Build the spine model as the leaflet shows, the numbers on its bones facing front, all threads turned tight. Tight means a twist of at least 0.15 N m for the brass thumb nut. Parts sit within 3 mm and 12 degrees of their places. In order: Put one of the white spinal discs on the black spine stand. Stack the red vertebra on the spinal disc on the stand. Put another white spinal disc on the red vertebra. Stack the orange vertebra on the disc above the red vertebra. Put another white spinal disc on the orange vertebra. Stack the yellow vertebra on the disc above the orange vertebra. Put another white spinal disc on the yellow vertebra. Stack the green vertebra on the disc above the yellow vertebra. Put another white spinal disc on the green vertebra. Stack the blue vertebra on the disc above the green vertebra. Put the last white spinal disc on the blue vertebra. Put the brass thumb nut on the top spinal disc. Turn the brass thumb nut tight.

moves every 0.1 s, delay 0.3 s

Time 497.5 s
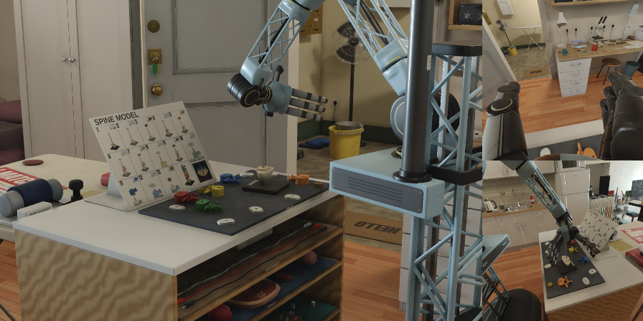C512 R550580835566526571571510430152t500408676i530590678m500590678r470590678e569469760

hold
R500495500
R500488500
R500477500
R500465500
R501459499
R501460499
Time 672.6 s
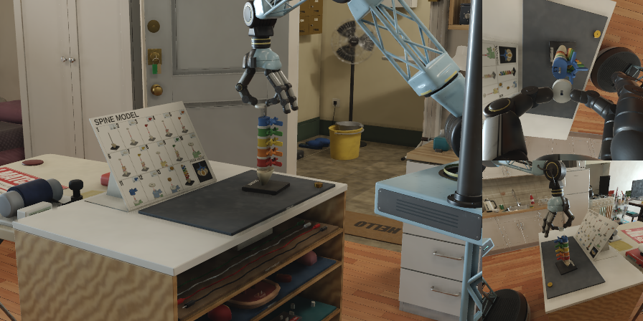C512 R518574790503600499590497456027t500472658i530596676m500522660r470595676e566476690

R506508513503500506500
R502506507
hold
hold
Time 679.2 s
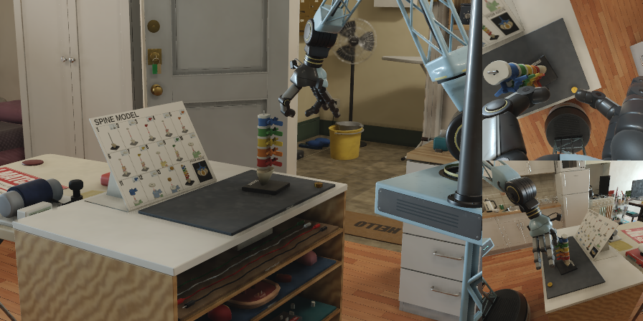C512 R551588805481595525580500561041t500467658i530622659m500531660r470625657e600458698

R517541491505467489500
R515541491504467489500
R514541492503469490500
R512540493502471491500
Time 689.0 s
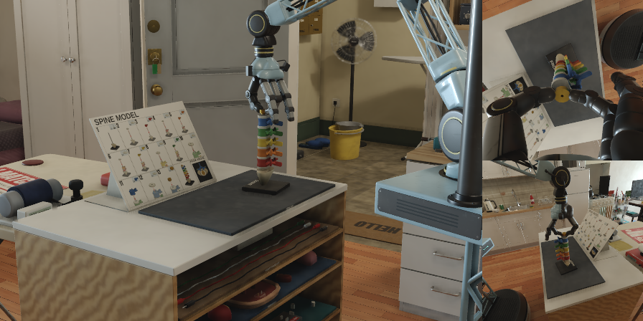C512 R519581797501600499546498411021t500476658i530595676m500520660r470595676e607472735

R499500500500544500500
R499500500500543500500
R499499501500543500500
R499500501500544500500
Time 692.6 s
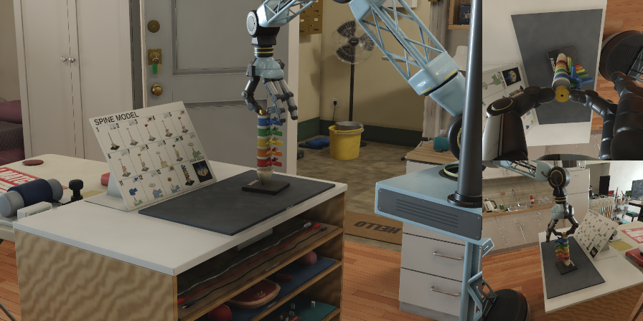C512 R520582797502600499565498424021t500476658i530595676m500520660r470595676e567478698

Rt500499500
Rt500498500m500502500
Rt500493500i500505497m500506499r500505497
Rt500494499i500516492m500507499r500516491
Rt500497500i500517491m500505500r500517491
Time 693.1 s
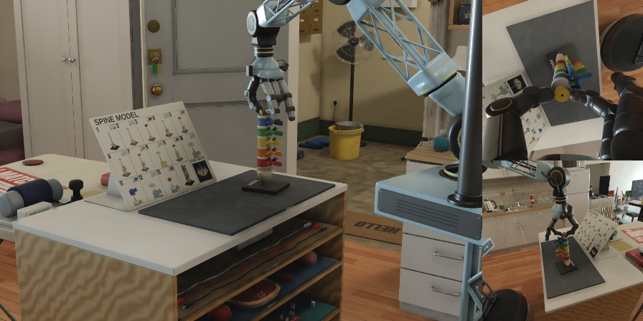C512 R519581797502600499562498421026t500474658i530595676m500523661r470595676e566478698

Ri500520487m500502500r500521487
Ri500515489r500516489
Ri500512491r500511491
Rr500506495
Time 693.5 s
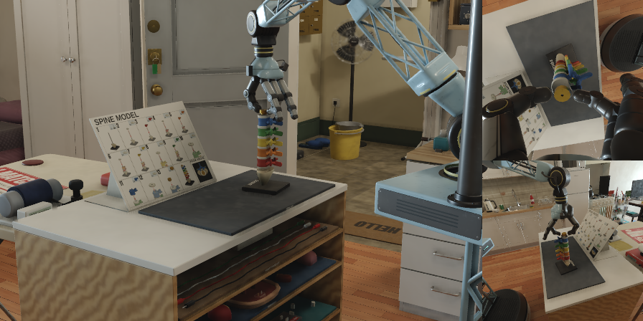C512 R519581797502600499562498421036t500469658i530612667m500528660r470612667e566478698

Ri500503497r500502498
Rr500505496
Ri500501499r500503497
Ri500504496r500502498
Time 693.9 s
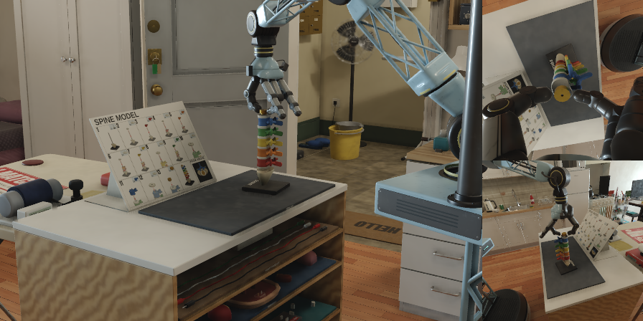C512 R519581797502600499562498421036t500469658i530624658m500528660r470622660e566478698

R500500500500491500500
R500500501500477500500i500504496
R501500502500466500500
R501500501500459500500i500504496
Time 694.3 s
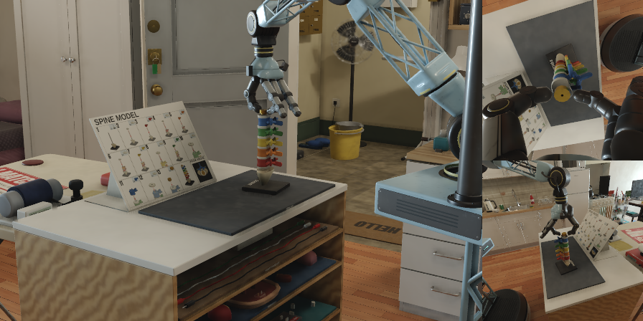C512 R519582797502600499566498425036t500469658i530622659m500528660r470625657e567478699

R501500500500455500500
R500499500500454500500
R500499501499454500500
R500500501499454500500
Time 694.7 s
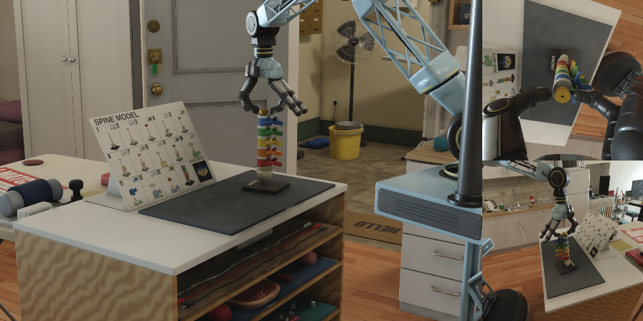C512 R520582797502600500597498475036t500469658i530622659m500528660r470625657e572475702

R500500500500455500500
R500500499500456500500
R500500500500457500500
R500499501500457500500
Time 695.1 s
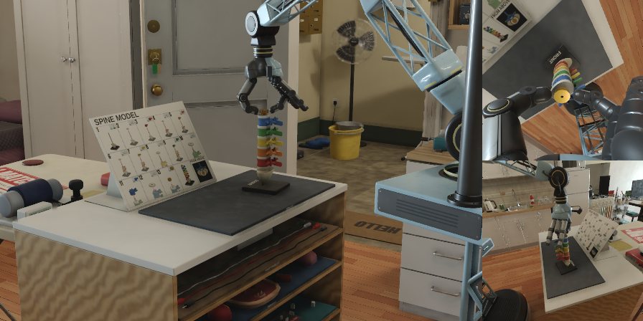C512 R519582798503600501590497544035t500470658i530622659m500528660r470625657e578472706

R501499500499457500500
R500500500499456500500
R500500501500456501500
R500499500500457501500
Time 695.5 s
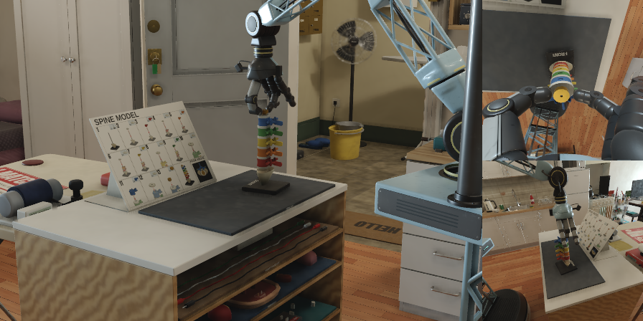C512 R519582797502600501535498594035t500470658i530622659m500528660r470625657e583470710

R500499499499457500500
R500501500499457500500
R500501501500459500500
R501499500500471500500
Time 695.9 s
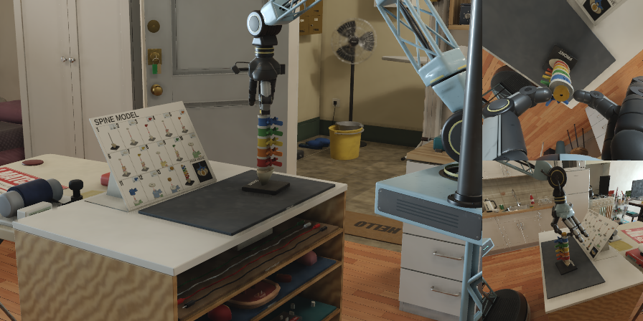C512 R519581797500600501477499597035t500470658i530622659m500528660r470625657e588469714

R500499500500487500500
hold
R500500500
hold
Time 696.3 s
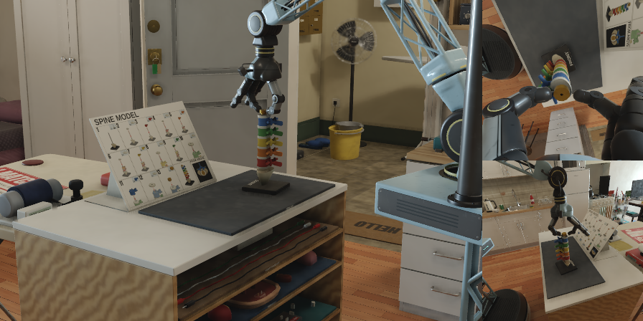C512 R519581798500600501438499578035t500470658i530622659m500528660r470625657e591468717

R500500500500492500500
R500501499500478500500
R501501499500467500500
R501500500500461500500
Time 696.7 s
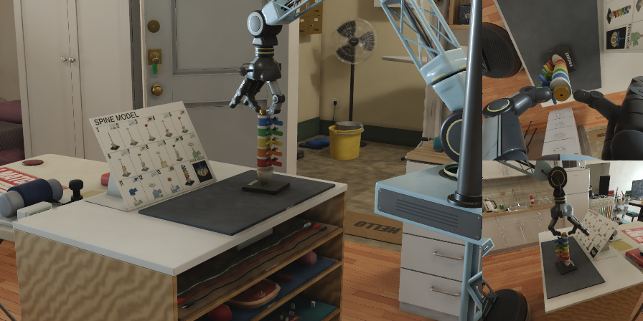C512 R519582798499600501434499575035t500470658i530622659m500528660r470625657e592468717

R500499500500458500500
R500500500500457500500
R500500499499457500500
R500500500499457500500
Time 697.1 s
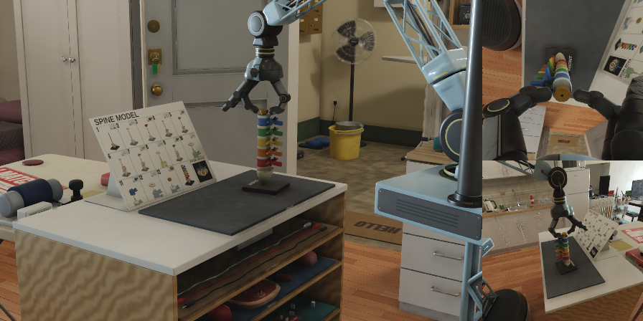C512 R519582797499600501402499520035t500470658i530622659m500528660r470625657e596468721

R500500500500457500500
R501500500500457500500
R501500500500457500500e506501508
R500500500500457500500
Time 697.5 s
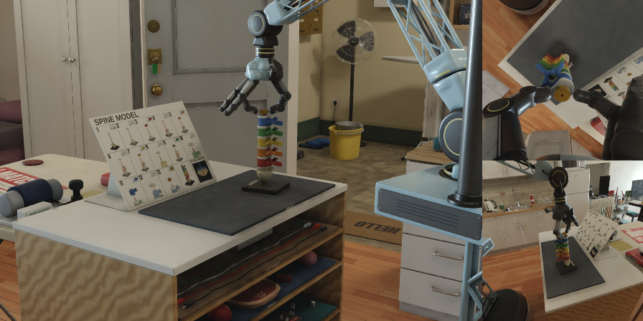C512 R519582797499600499407498462035t500470658i530622659m500528660r470625657e600469725

R500500499500456500500
R500500500500456500500
R501500501500456500500
R500500500500455500500
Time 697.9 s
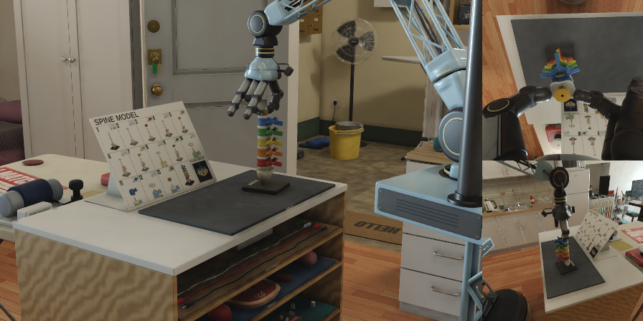C512 R519582797499600498451498413035t500470658i530622659m500528660r470625657e603469729

R500500500500455500500
R500500500500455500500t500501499i500503497m500499500
R500500500500456499500
R501500500500459499500t500502499i500502498m500497499r500498502
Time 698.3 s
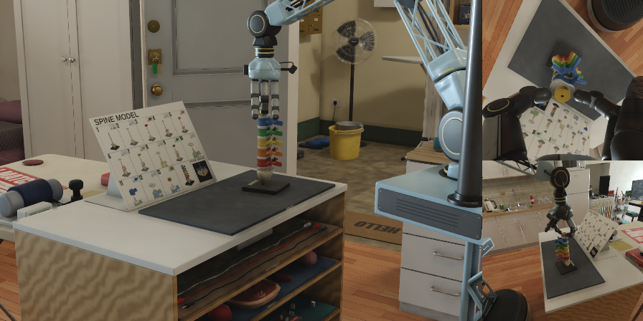C512 R519582797500600498518498402035t500470658i530622659m500528660r470625657e607471734

R500500500500472500500t500501500i500503497m500499500r500500499
R500501500500488500500t500504500m500496500r500500499
R500500500500499500500t500507500m500496500r500501499
R500500500499505500500t500510500m500495500
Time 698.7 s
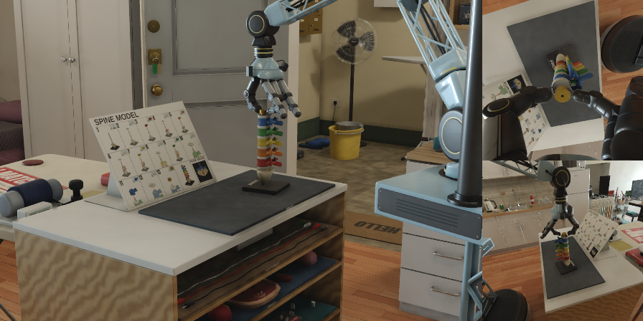C512 R519582797501600499569498427033t500471658i530621660m500526660r470624658e610473738

R501500500500514500500t500505500m500495500
R500501500500524500500t500497500m500495500
R500500499500535500500t500498499m500498499r500499501
R500500500500543501500t500501498i500501499m500496497r500495504
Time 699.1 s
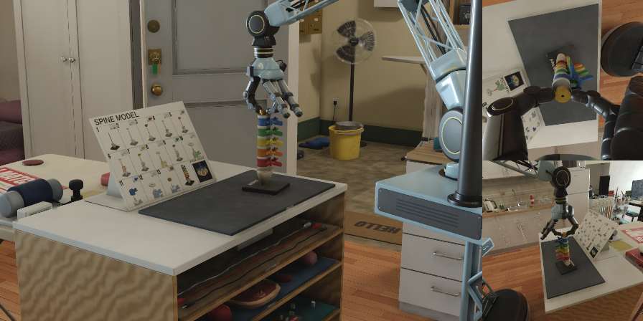C512 R519582797501600499563498423022t500477658i530621661m500523660r470625656e609472738

R500500500500545501500t500504498i500497503m500494497r500493506
R500500500500544500500i500493505r500493506
R499499500500543500500t500505499i500492506m500493498r500492506
R499499500500543500500i500492505r500492506
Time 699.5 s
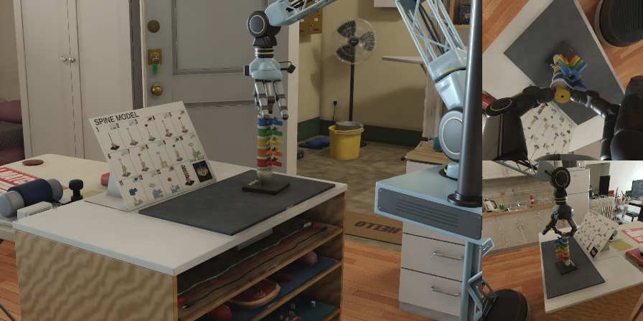C512 R519582797500600498508498400023t500475657i530619662m500521659r470621660e606471734

R500499501500544500500i500492505r500492506
R500500501500544500500t500505498i500492505m500492497r500492505
R500499500500543500500i500492505r500492505
R500499500500543500500t500504498i500492504r500492505
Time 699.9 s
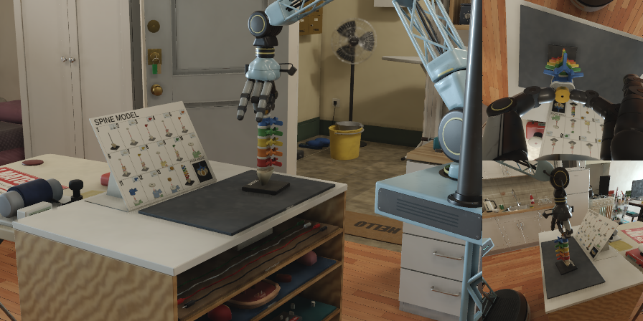C512 R519582797499600498444498417022t500476658i530609669m500521660r470612667e603469729

R499500501500544500500r500492505
R500500501500544500500i500496502r500493504
R500500501500543500500i500495502r500496502
R500500501500543500500e488500488
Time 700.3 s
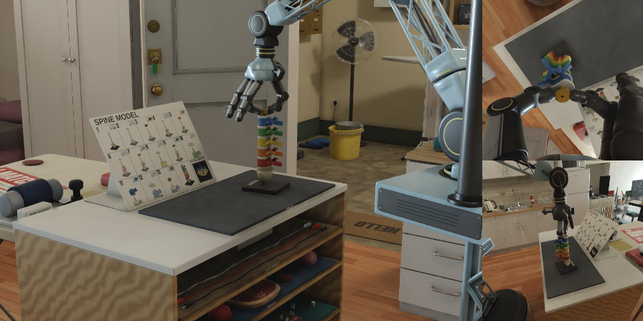C512 R519582797498600499405498470021t500476658i530600674m500521660r470603673e599468725

R500499501500544500500r500498500
R500499501500544500500
R501500501500544500500m500493497r500497501
R501500500500544500500
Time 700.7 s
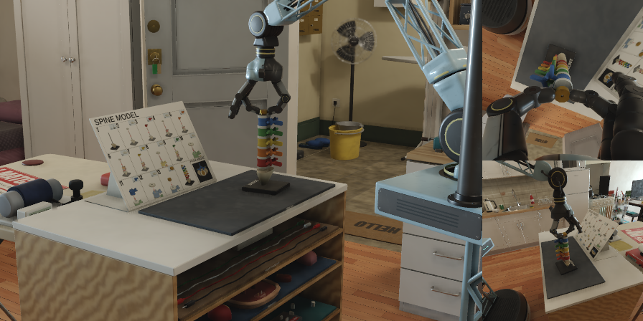C512 R519582797498600501407498535021t500476658i530595676m500520660r470598675e595468720

R501499500500543500500
R501499501499543500500
R501500501499544500500
R501500500500544500500
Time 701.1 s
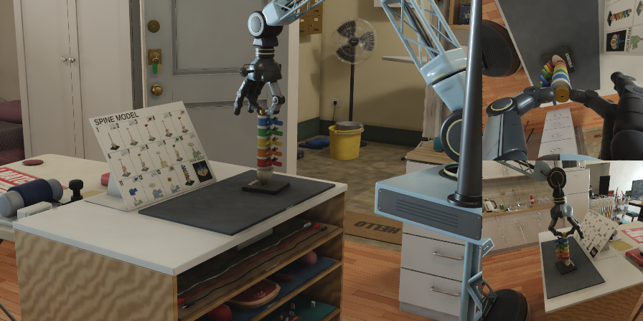C512 R519582797499600502456498590021t500476658i530595676m500520660r470595676e591468715

R501499500500543500500
R501500500500543500500
R501500500500544500500
R501499500500544500500
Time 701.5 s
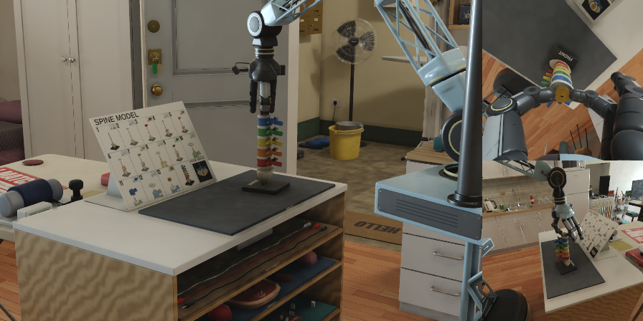C512 R519582797500600501513499599021t500476658i530595676m500520660r470595676e586469712

R501499500500543500500
R500500500500543500500
R500500500500544500500
R501499500500544500500
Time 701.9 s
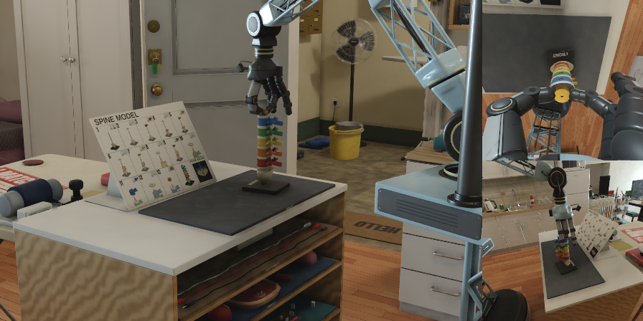C512 R519582797501600501572499569021t500476658i530595676m500520660r470595676e581471708

R500499500500544500500e485506489
R500500500500545500500
R500500500500546500500
R500499500500546500500
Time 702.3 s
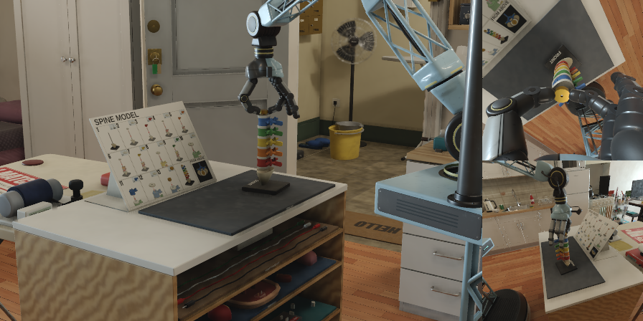C512 R520582797502600500600498500021t500476658i530595676m500520660r470595676e575473704

R500499500500544500500
R500499500500543500500r500499500
R500499500500531500500t500502499m500496498
R500500500500514499500t500499500m500499500r500501500
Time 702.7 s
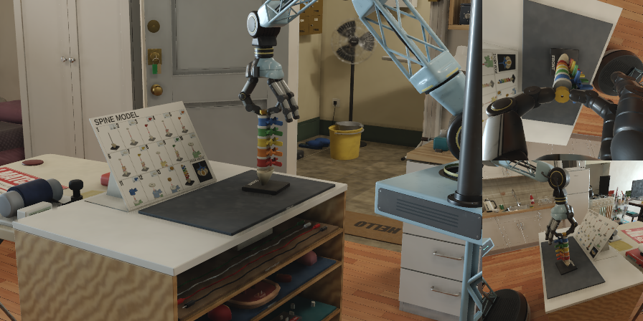C512 R520582797501600499582498443021t500476658i530595676m500520660r470595676e569476700

Rm500501500r500501500
Rt500499500
Rt500499500m500501500
Rt500498500m500501500
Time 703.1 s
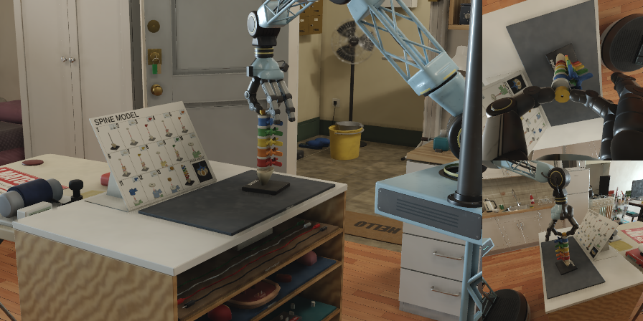C512 R520582797502600499562498421024t500475658i530595676m500522661r470596676e567478699

Rt500494500i500504498m500506500r500503498
Ri500515492m500507499r500516491
Rt500497500i500520489m500505499r500517491
Ri500520488r500516490
Ri500515489r500515489
Ri500510492r500512491
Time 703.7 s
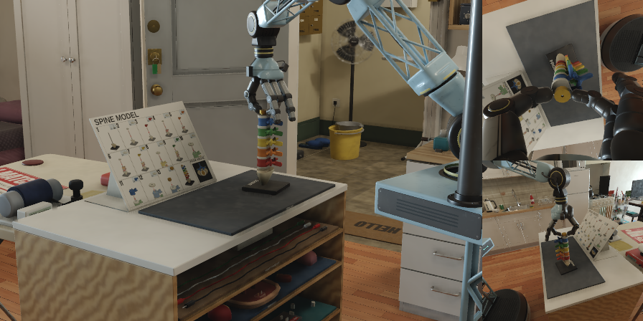C512 R519582797502600499562498422034t500470658i530603672m500528660r470604672e567478699

Ri500506494r500509493
Ri500504496
Rr500501499
hold
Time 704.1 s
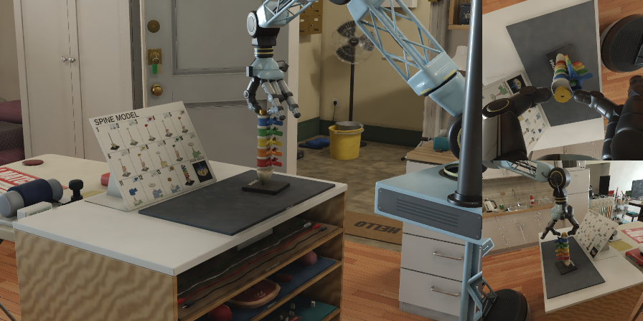C512 R520582797502600499562498422035t500470658i530622659m500528660r470624658e567478699

hold
R500499500500491500500r500502498
R501499500500478500500r500502498
R501499501500466500500
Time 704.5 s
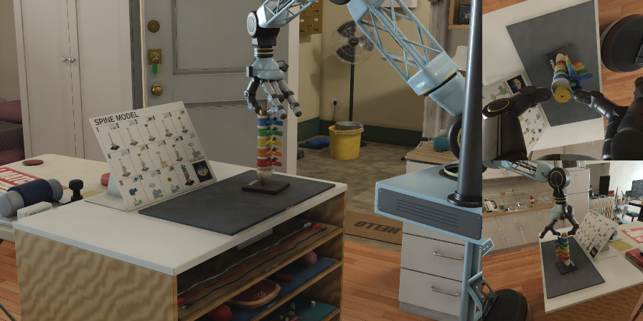C512 R520582797502600499562498422035t500470658i530624657m500528660r470623659e567478699

R501500501500458500500
R500500500500455500500r500503497
R500499500500455500500
R500499500500455500500
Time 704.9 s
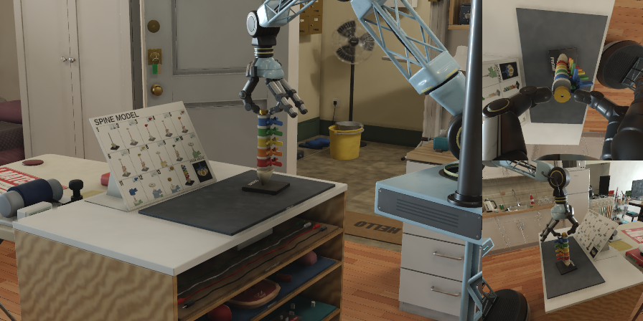C512 R520582797502600499591498459035t500470658i530624657m500528660r470623659e571475701

R500500500500454500500
R501500500500455500500
R501500500500456500500
R500499500499456500500
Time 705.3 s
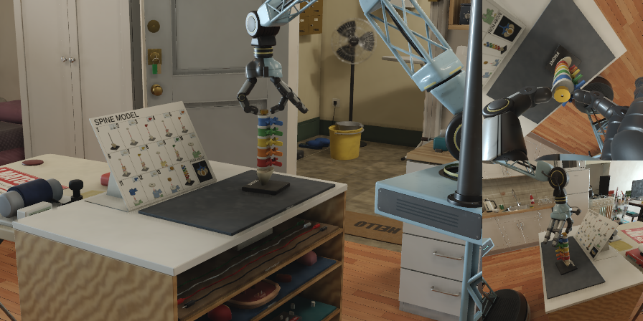C512 R520582797502600501593498536035t500470658i530624657m500528660r470623659e577472705

R499499500499456500500
R500500501500457501500
R500500500500457501500
R501499500500457500500
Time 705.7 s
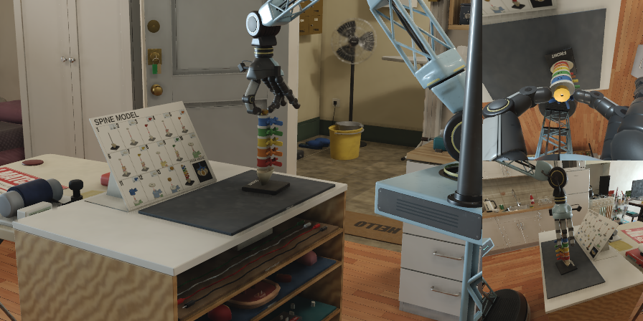C512 R519582797502600501557498582035t500470658i530624657m500529660r470623659e582470709

R500500500500457500500
R499500500500457500500
R500500500500456500500
R500500500500456500500
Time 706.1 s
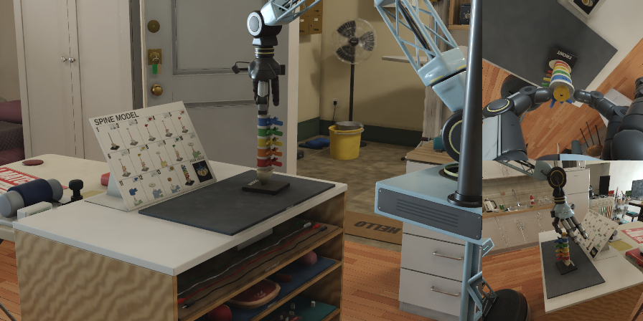C512 R519582797500600502494498600035t500470658i530624657m500529660r470623659e588469713

R501500500500457500500
R501500500500457500500
R500500500500457500500e507500507
R500500500500457500500
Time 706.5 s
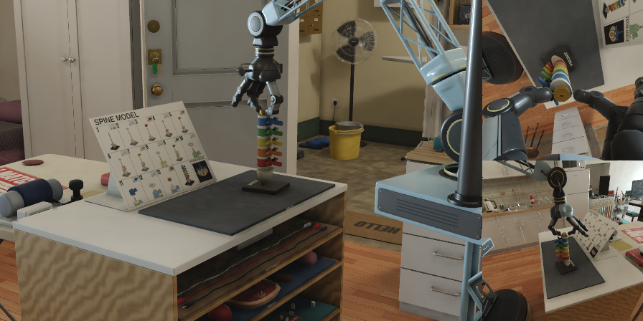C512 R519582797499600502433498574035t500470658i530624657m500529660r470623659e592468717

R499500499500456500500
R501499500500456499500
R501500500499457499500
R500500500499457500500
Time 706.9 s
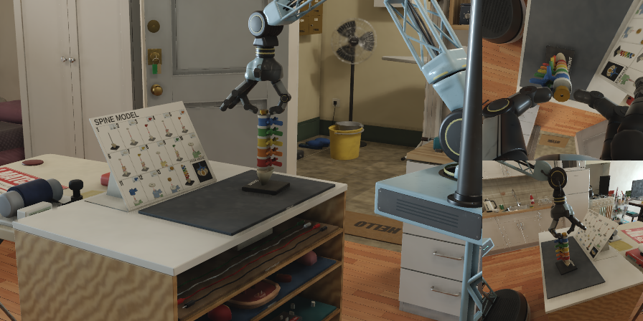C512 R519582797498600501401498516035t500470658i530624657m500529660r470623659e596468721

R500500500500457500500
R500500500500457500500
R500500499500456500500
R500500500500456500500
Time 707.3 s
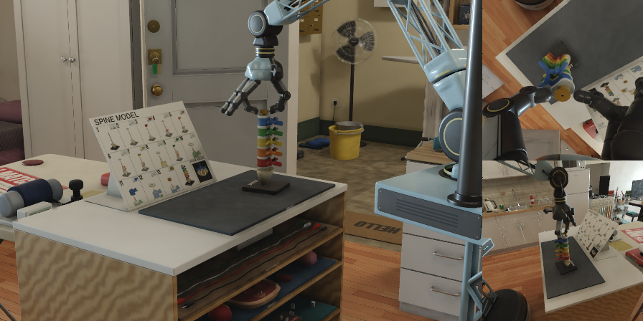C512 R519582797499600499413498452035t500470658i530624657m500529660r470623659e600469725

R501500500500457500500
R500500500500457500500
R500500500500457500500
R500500500500456500500
